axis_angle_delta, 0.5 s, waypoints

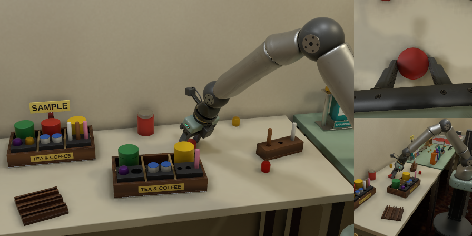R 394 -541 837, 23 -41 -88, -88 -48 0, 56. Camera 745 754 1573, -21 -87 -44, -97 23 2

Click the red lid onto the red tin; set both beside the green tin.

position: 1.0 -1.1 6.0; gripper: 4.6
